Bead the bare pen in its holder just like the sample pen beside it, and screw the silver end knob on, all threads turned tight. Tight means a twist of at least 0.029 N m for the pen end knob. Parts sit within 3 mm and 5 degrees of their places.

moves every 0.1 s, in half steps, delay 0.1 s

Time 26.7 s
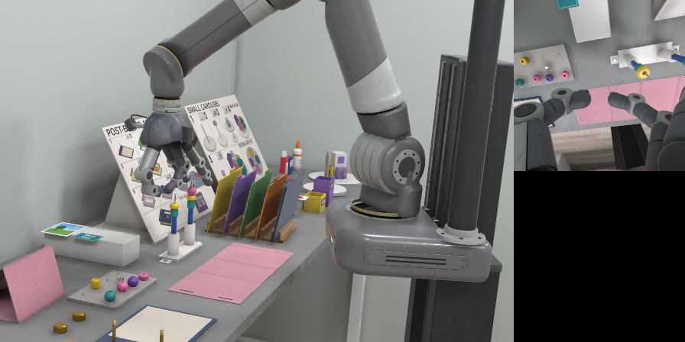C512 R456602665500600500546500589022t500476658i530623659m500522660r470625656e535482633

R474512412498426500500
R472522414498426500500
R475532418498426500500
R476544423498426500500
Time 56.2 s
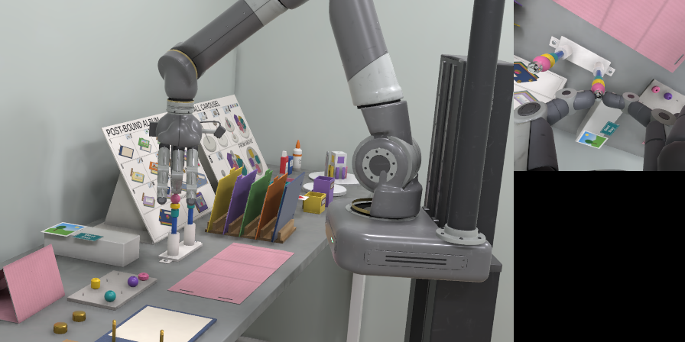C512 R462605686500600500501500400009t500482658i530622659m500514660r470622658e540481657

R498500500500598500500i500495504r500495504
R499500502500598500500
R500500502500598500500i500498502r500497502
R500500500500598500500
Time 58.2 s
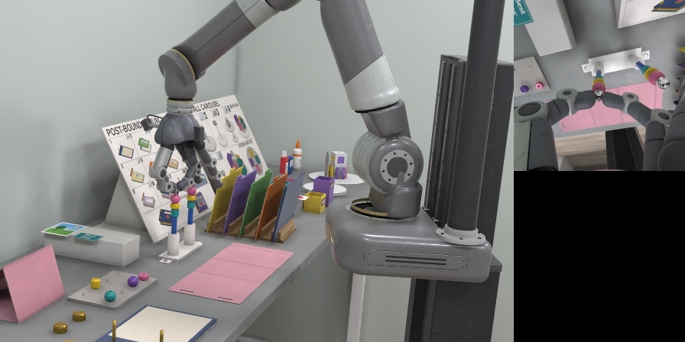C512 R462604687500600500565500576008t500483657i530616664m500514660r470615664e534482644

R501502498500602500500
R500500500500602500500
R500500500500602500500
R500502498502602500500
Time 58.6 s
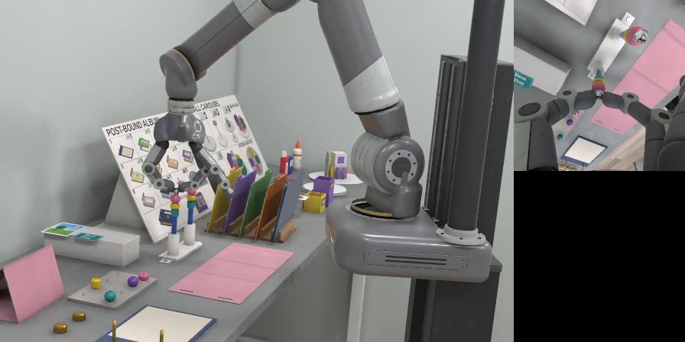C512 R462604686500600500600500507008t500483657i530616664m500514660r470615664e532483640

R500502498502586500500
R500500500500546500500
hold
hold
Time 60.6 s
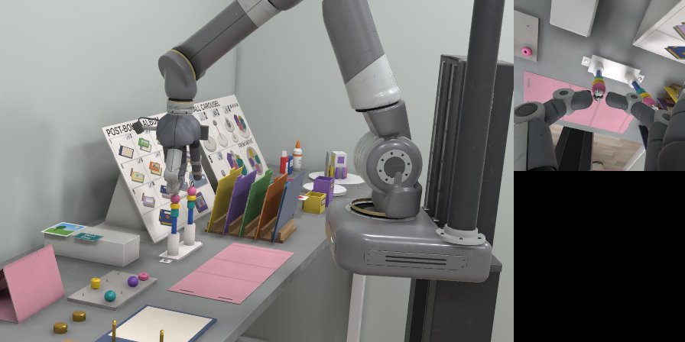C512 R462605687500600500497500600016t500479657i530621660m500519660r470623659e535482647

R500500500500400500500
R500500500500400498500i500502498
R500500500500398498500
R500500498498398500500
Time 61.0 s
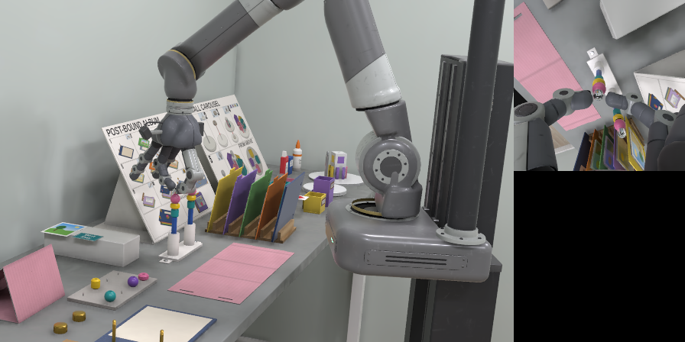C512 R462605687500600500427500569016t500479657i530625657m500519660r470622659e536481650

R500500500498400500500
R500500500500400500500
R500500498500398500500
R500498498500398500500
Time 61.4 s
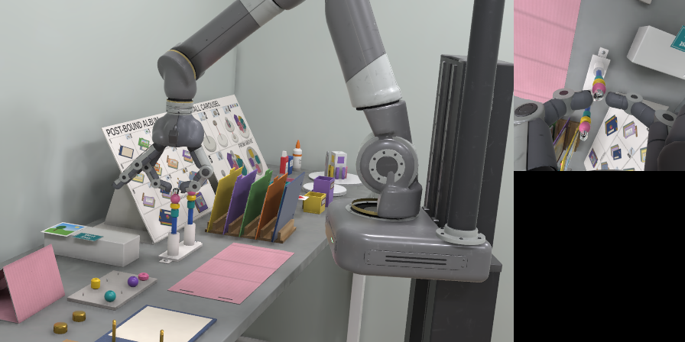C512 R462605686500600500400500497016t500479657i530624657m500519660r470622659e537481652

R500498500500400500500
R500500500500400500500
R502500500500402500500
R502500500500402500500
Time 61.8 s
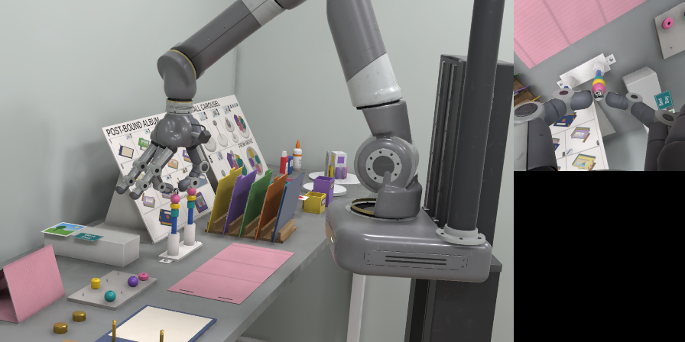C512 R462605686500600500431500428016t500479657i530624657m500519660r470622659e538481655

R500500500500404500500
R500500500500404500500
R500500500500402500500
R502500500500404500500
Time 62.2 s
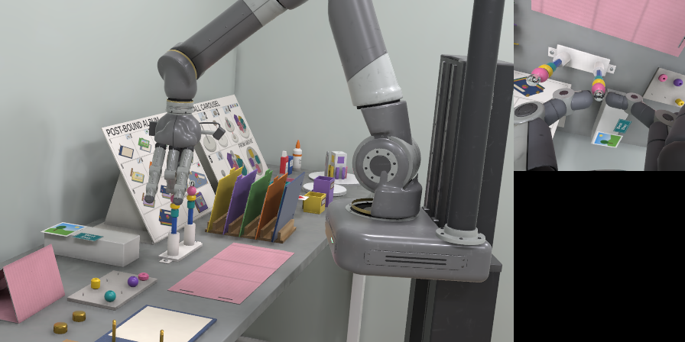C512 R462605686500600500498500400016t500479657i530624657m500519660r470622659e539481657

R500500500500426500500
R500500500500464500500
hold
hold
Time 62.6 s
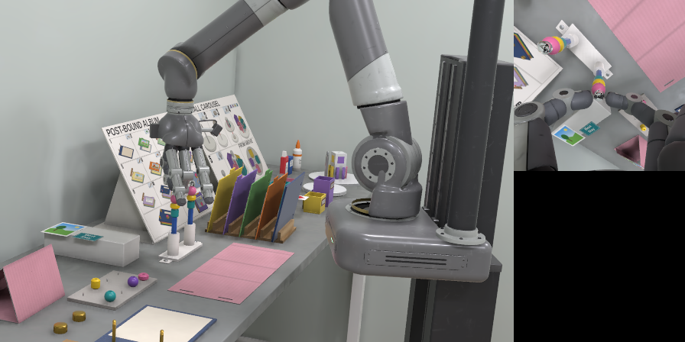C512 R462605686500600500541500409016t500479657i530624657m500519660r470622659e540481658

Rt500504500m500496500r500502498
Rt500505500m500495500
R502500500
Rt500504500m500495500
Rt500499500m500499499
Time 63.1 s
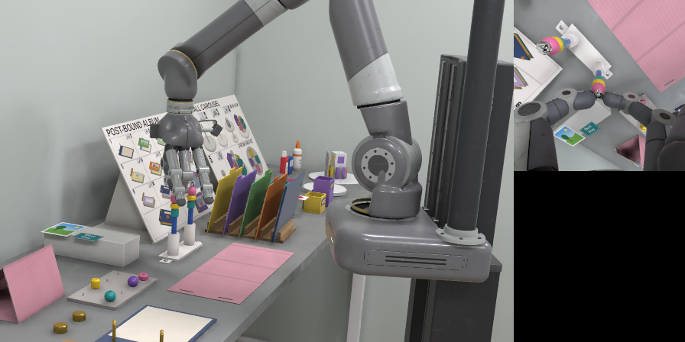C512 R462605686500600500541500409009t500482657i530624657m500515660r470621660e540481658

Ri500496503m500499499r500501499
Ri500495505r500499500
Rt500501499i500494505m500498499
R500500500500508500500i500495504r500501499
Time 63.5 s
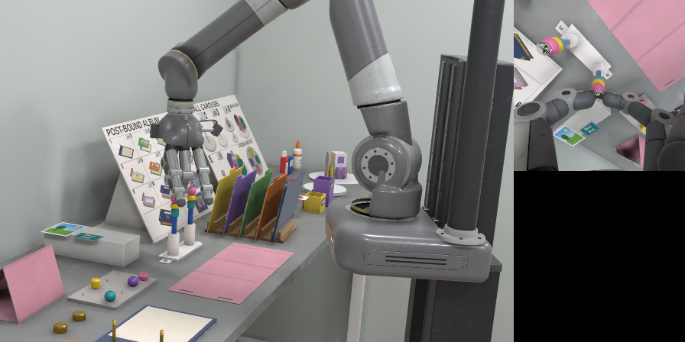C512 R462605686500600500541500409009t500482657i530621660m500514660r470618663e540481658

R500500500500542500500m500498500r500503498
R498500500500578500500t500501500i500498502
R498500500500596500500
R498500499500598500500
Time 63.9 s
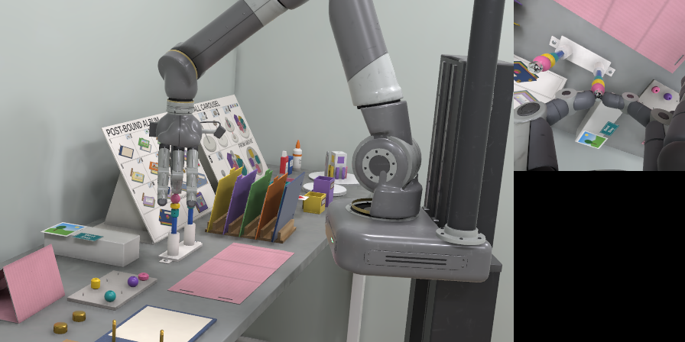C512 R462605686500600500501500400008t500482657i530617663m500514660r470619662e539481657

R500500500500598500500i500502498
R500500502500598500500t500502500
R500500502500598500500
R498500500500598500500
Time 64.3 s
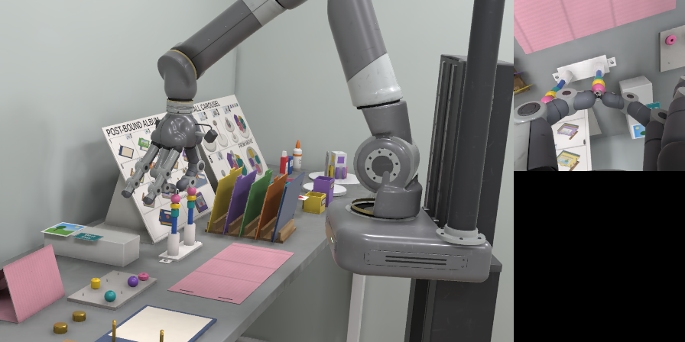C512 R462605686500600500432500427008t500482658i530615665m500514660r470620662e539481655

R498500500500598500500
R500502502500598500500
R500502502500598500500
R500500500500598500500
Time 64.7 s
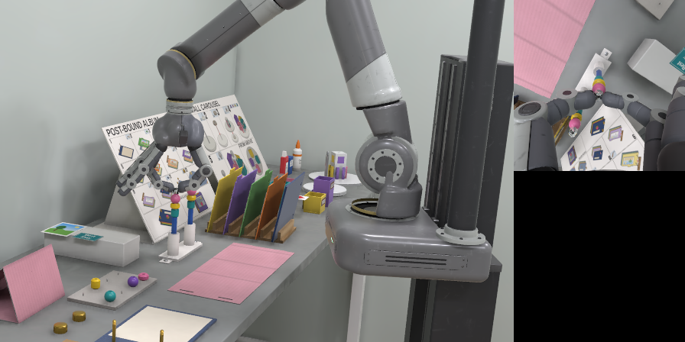C512 R462605686500600500400500494008t500483658i530615665m500514660r470620662e537481653

R500500500500598500500
R500502500500600500500
R500502502500602500500
R500500502500602500500
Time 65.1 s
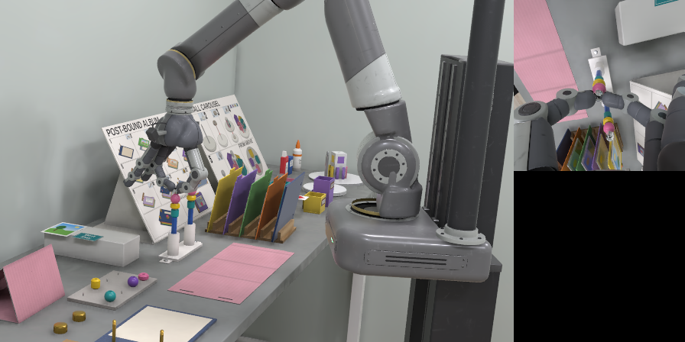C512 R462605687500600500424500565008t500483658i530615665m500514660r470620662e536481651

R502500500500602500500
R502502500500602500500
R500502500500604500500
R500500500500602500500e491502480
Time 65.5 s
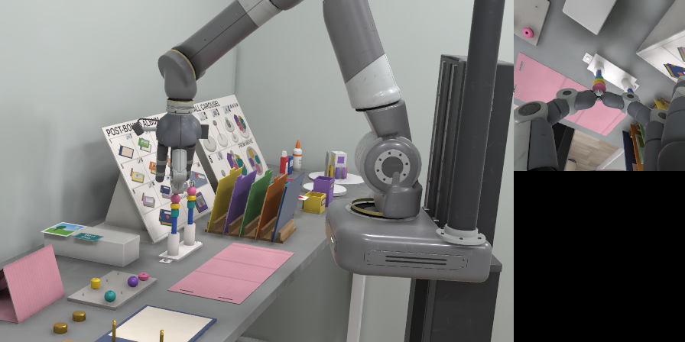C512 R462605687500600500493500600008t500483658i530615665m500514660r470620662e536482649

R502500500500602500500
R501502498500602500500
R500502500500602500500
R500500500500604500500
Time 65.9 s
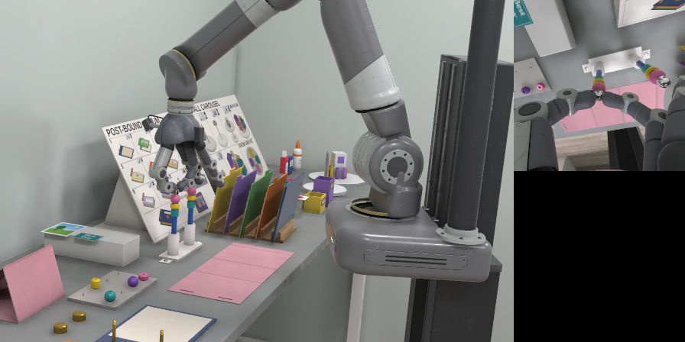C512 R462605687500600500566501575008t500483658i530615665m500514660r470620662e534482645

R500500500502604500500
R501502498500602500500
R500502498500602500500
R500500500500602498500
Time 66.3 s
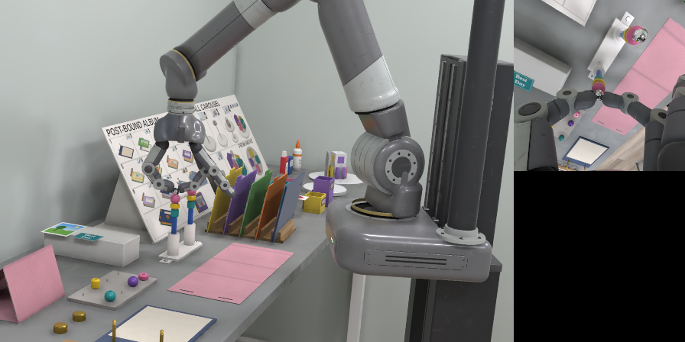C512 R462605686499600500600501505008t500483658i530615665m500514660r470620662e532483640

R500500498500582498500
R500502498500542500500
R500502500
hold
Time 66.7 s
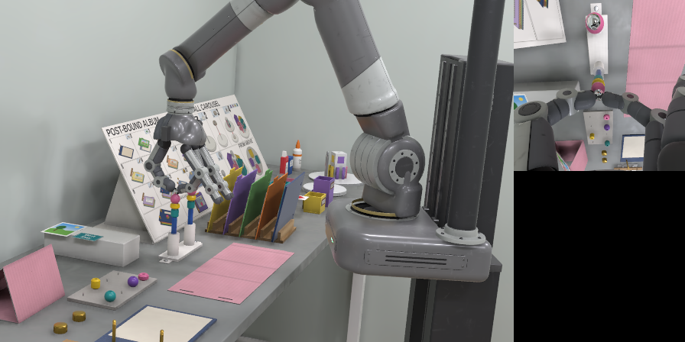C512 R462605686500600500590500457008t500483658i530615665m500514660r470620662e530484636

hold
R500500500500494500500t500501500i500503498m500499500
R500502500500488500500t500501500i500501500m500499500
R500502500500476500500t500499500m500501500
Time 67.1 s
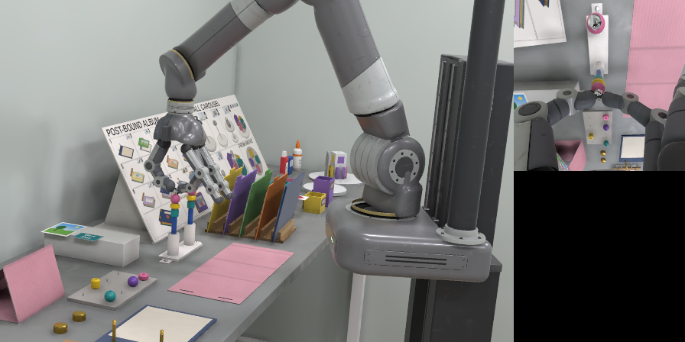C512 R462605686500600500592500460008t500483658i530616665m500514660r470620662e530484636

R500502500500458500500t500497500i500499501m500503500
R500502502500428500500t500495500m500504500
R500502502500404500500t500496500
R500500502500396500500t500498500i500502498m500503500r500501499
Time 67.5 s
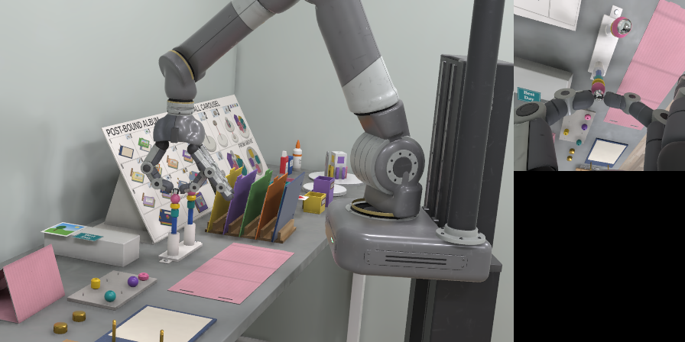C512 R462605686500600500600500502014t500480658i530615666m500517660r470620662e531483639

R500498502500398500500i500506495r500503497
R498500500500398500500i500508494r500504497
R498500500500398500500i500507494r500504497
R500500500500400500500i500504496
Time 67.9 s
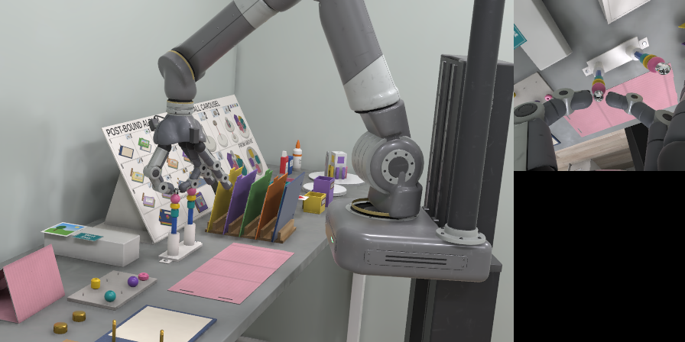C512 R462605687501600500569499573017t500478658i530621660m500519660r470623659e533482643

R500500500498400500500r500501499
R500500500498398500500i500505496
R498500500500398500500i500503497r500502498
R500500500500400500500i500503497
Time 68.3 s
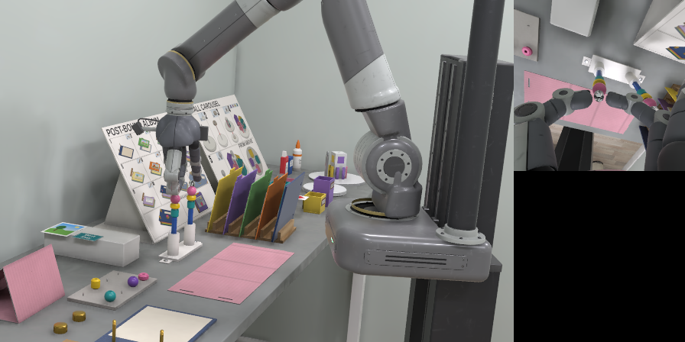C512 R462605687500600500497500600017t500478658i530621660m500519660r470623659e535482647

R500500500500400500500i500505496
R498500500500398500500i500505496r500503497
R500500500500398500500
R500500500498400500500
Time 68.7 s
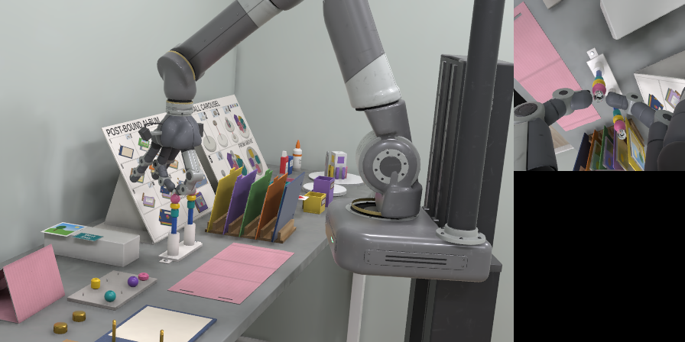C512 R462605687500600500427500569017t500478658i530623659m500519660r470623659e536481650

R500500500500400500500
R500502500500398500500
R500502498500398500500
R500500498500400500500
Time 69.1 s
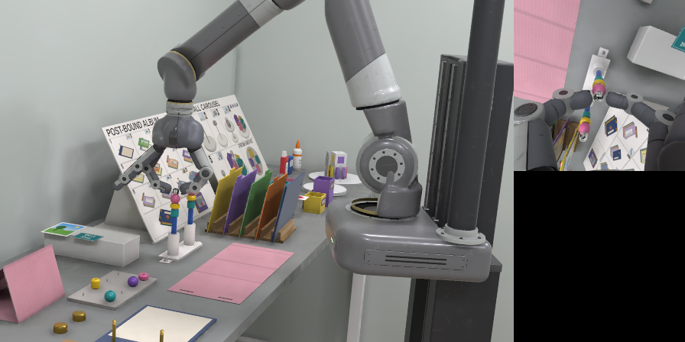C512 R462606686500600500400500497017t500478658i530624657m500519660r470622659e537481653

R502500500500400500500
R502500500500398500500
R500500500500398500500
R500500500500400500500
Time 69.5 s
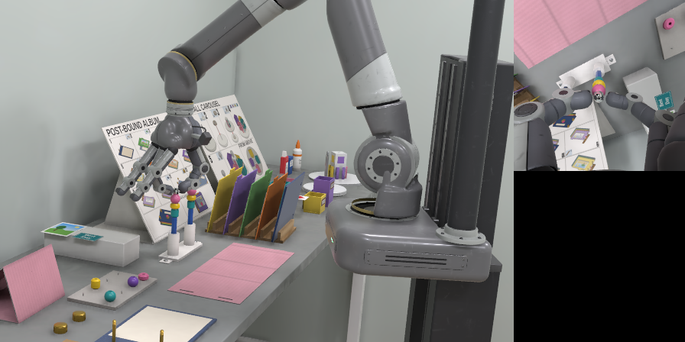C512 R462606686500600500431500428017t500478658i530624657m500519660r470622659e538481655

R500500500500400500500
R502500500500400500500
R502500500500400500500
R500500500500402500500
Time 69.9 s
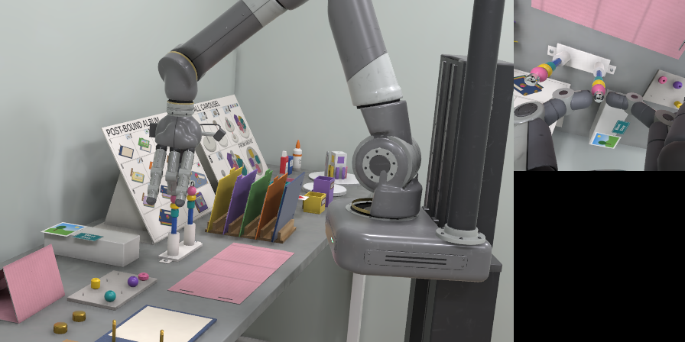C512 R462606686500600500502500400017t500478658i530624657m500519660r470622659e539481657

R500500500500432500500
R500502500500474500500
hold
R500500500
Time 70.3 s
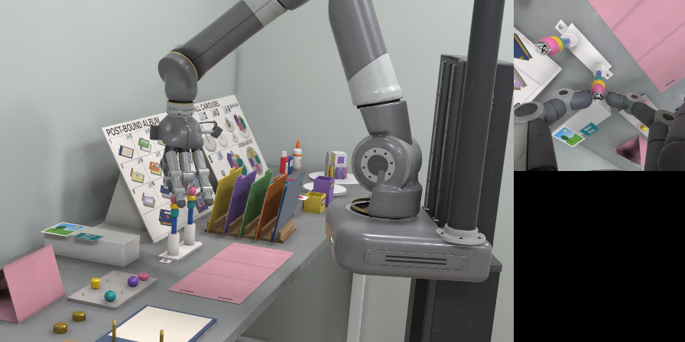C512 R462606686500600500541500409017t500478658i530624657m500519660r470622659e539481659

Rt500502500m500498500r500502498
Rt500505500m500495500
Rm500495500
Rt500504500m500495500r500503497
Rt500500499m500497498
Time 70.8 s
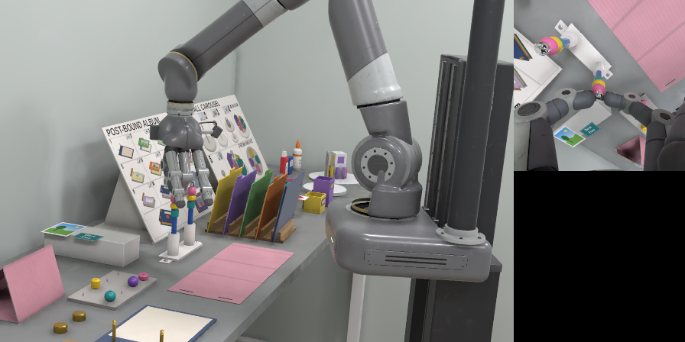C512 R462606686500600500540500409011t500482658i530624657m500516661r470621660e539481659

Rt500503497i500497503m500492495r500500499
Rt500506496i500493506m500488493r500496503
R500500500500528500500t500507496i500493506m500488493r500494505
R500500500500570500500t500508496i500492506m500488494r500495504
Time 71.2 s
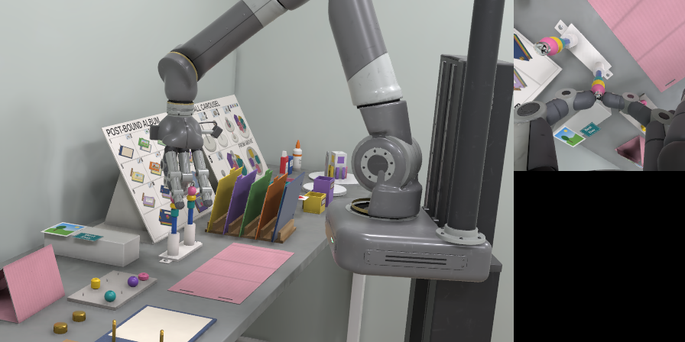C512 R462606686500600500538500407008t500482657i530620661m500514659r470615665e539481659

R500500500500594500500i500492506r500496503
R500500500500600500500i500492506r500496503
R500500500500602500500i500492505
R500500500500602500500i500493505
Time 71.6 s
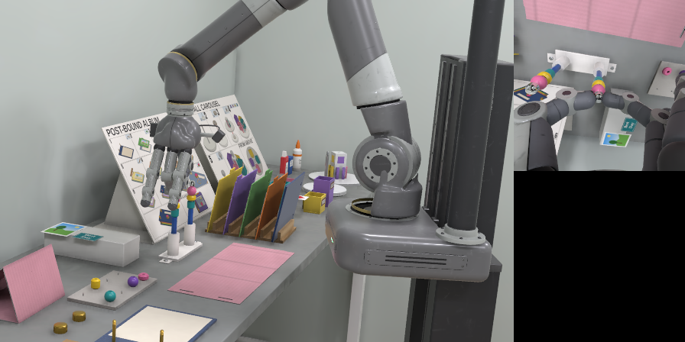C512 R462606686500600500468500405008t500482657i530611668m500514659r470610669e539481657

R500500500500602500500
R500500500500600500500i500496502r500499501
R500498500500602500500i500501499
R500500500500602500500i500502499
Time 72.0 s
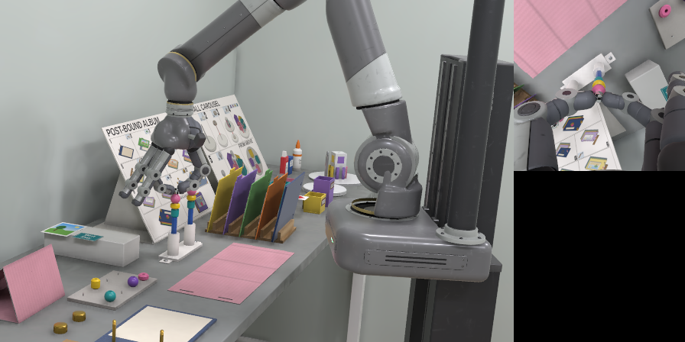C512 R462606686500600500411500455008t500483657i530604673m500514659r470608670e538481655

R500500500500602500500i500498501
R500500500500602500500i500497501
R500500502500602500500i500499500
R500500502500602500500i500498501
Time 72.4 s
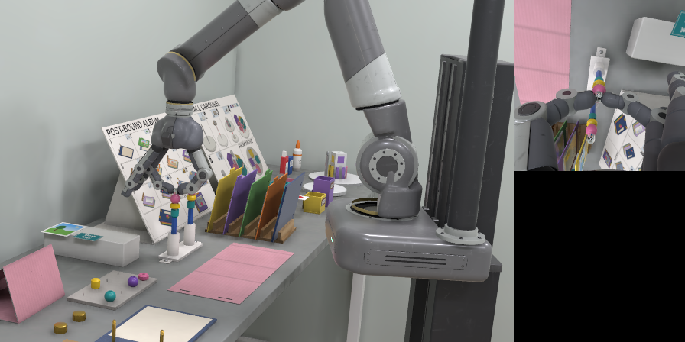C512 R462606687500600500405500532008t500483657i530603673m500514659r470606671e536481652

R500500500500602500500i500495503
R500500500500602502500
R500500500500574502500
R500500500500532500500
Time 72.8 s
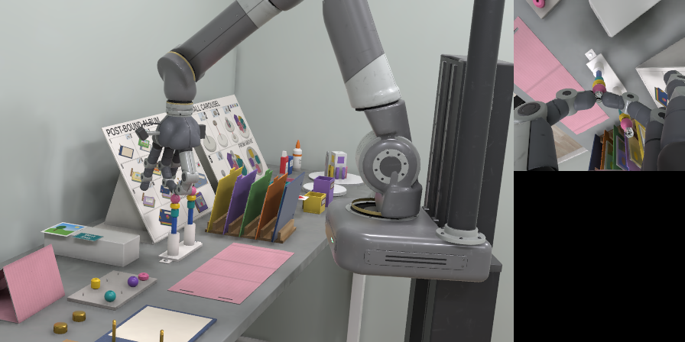C512 R462606687500600500453500588008t500483657i530599675m500514659r470606671e535482650

hold
R502502501500500500500
Ri500500499
Rt500503499m500494497r500501500
Rt500499500i500501500m500499500
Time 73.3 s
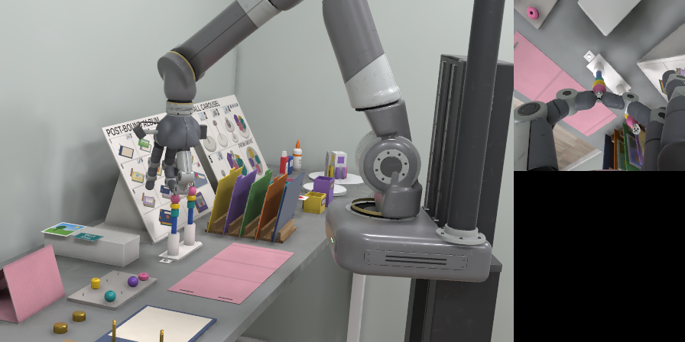C512 R462606687500600500460500592007t500483656i530598675m500514659r470606671e535482649

Rt500498500i500501500m500502500
Rt500497500m500503500r500500501
R500502500t500497500m500503500r500500501
Rr500499501
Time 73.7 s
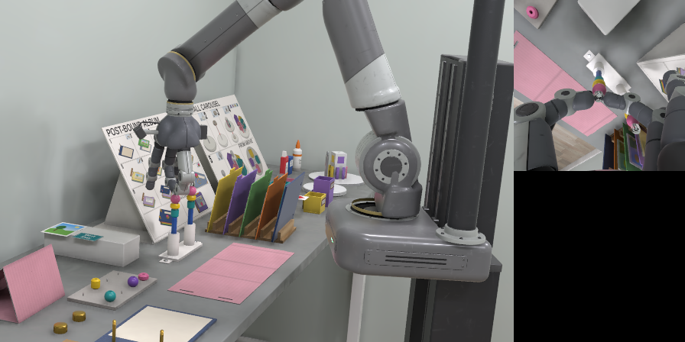C512 R462606687500600500460500592012t500481656i530599675m500516660r470608671e535482649

Ri500502499m500502500r500501499
Rt500499501i500513492m500502500r500510493
R500496500i500519488r500511492
R500492500i500519487r500511492
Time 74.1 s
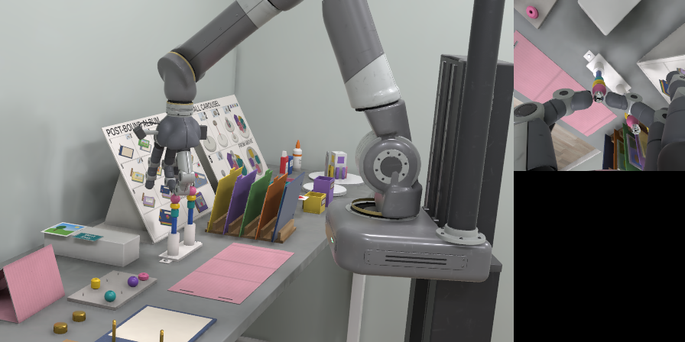C512 R462606687500600500460500591016t500479657i530606671m500519660r470611668e535482650

R500484500i500513490r500509492
R500472500i500507494r500508493
R502452500i500504496
R508434498i500503497
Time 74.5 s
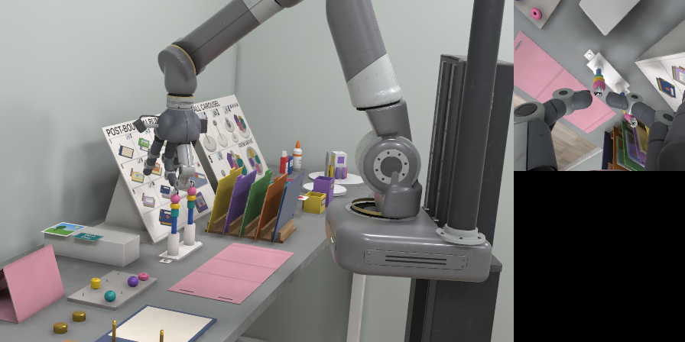C512 R462601687500600500459500591017t500478657i530622659m500519660r470622659e537481649

R520428491i500502498
R535430485
R551440481
R558452477
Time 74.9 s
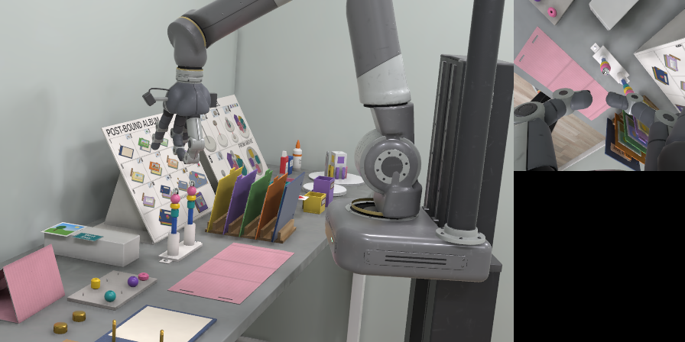C512 R468585684499600500459499591017t500478657i530624657m500519660r470624657e549477648

R550466479
R537478484
R522488490
hold
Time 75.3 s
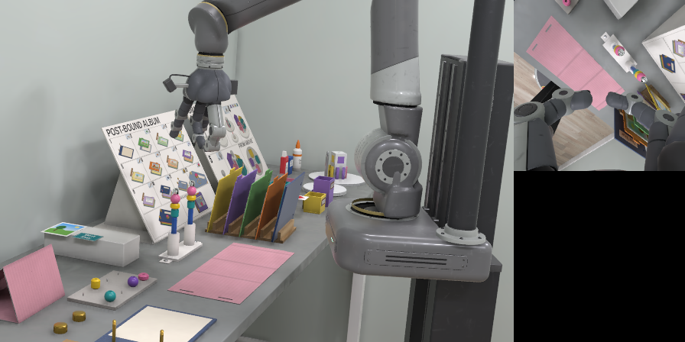C512 R478578681499600500459499591017t500478657i530624657m500519660r470624657e564475648

hold
hold
hold
hold
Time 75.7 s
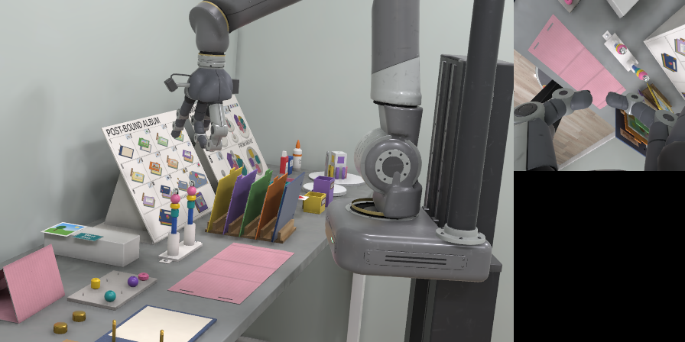C512 R478578680500600500459500591017t500478657i530624657m500519660r470624657e565475648

hold
hold
hold
hold
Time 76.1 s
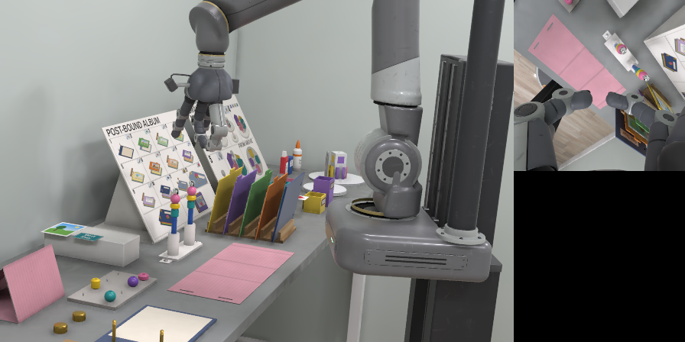C512 R478578680500600500459500591017t500478657i530624657m500519660r470624657e565475648

hold
hold
hold
hold
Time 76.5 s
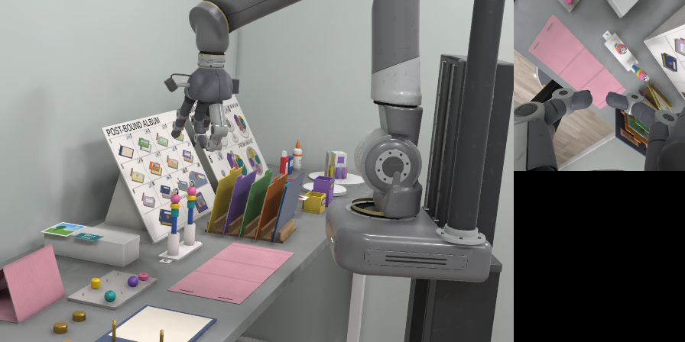C512 R478578680500600500459500591017t500478657i530624657m500519660r470624657e565475648

done
